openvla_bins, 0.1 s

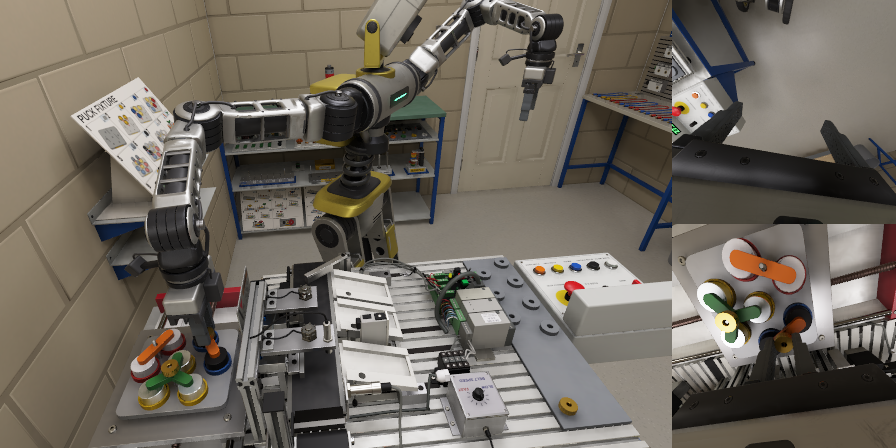R -222 183 655, 4 85 53, -6 -52 85, 23. L 540 -320 1082, 4 85 53, 52 -47 71, 110. Base. Camera 1485, -4 -85 -53

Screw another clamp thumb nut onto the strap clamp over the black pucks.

128 128 128 130 165 151 35 128 128 128 128 128 128 255 128 128 128
